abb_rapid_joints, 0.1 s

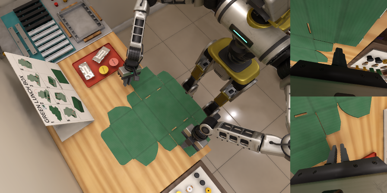R joints 76 50 -97 93 -113 54 -35, 529 -236 45, 35 10 -93, 94 -9 34, 12. L joints 91 44 -122 107 -128 54 -97, 488 203 45, 43 2 -90, -4 100 0, 0. Torso joints 480. Base. Camera 719 195 1038, -21 -29 -93, -81 58 0
T_ROB_R: MoveAbsJ [75.8,49.7,-97.4,92.6,-113.0,54.4,-35.2], vmax, fine, tool0;
T_ROB_R: g_MoveTo 12.0;
T_ROB_L: MoveAbsJ [91.1,44.0,-121.5,107.0,-128.2,53.9,-96.8], vmax, fine, tool0;
T_ROB_L: g_MoveTo 0.0;
Set_torso [480.4];
Set_base [0.0,0.0,0.0];

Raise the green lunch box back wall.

T_ROB_R: MoveAbsJ [75.5,50.3,-94.6,88.5,-101.8,54.9,-39.1], vmax, fine, tool0;
T_ROB_R: g_MoveTo 18.0;
T_ROB_L: MoveAbsJ [91.3,42.9,-120.6,111.4,-129.8,57.9,-92.3], vmax, fine, tool0;
Set_base [0.1,0.1,0.0];
